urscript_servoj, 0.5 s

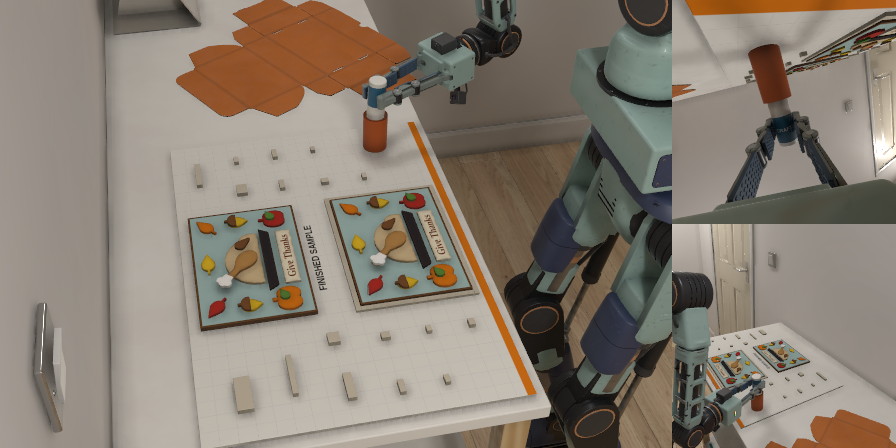R joints 65 75 -13 105 87 98 0, 371 -272 115, 91 41 -7, -41 91 0, 30. Torso joints 440. Base. Camera 711 1060 1018, -14 -74 -66, -98 20 -1
servoj([1.1353, 1.3054, -0.2249, 1.8379, 1.5212, 1.7159, -0.0070])
rq_move(200)
set_torso([0.440])
set_base([0.000, 0.000, 0.0000])

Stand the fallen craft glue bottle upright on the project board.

servoj([1.1390, 1.3310, -0.2202, 1.8168, 1.5240, 1.7121, -0.0111])
rq_move(210)
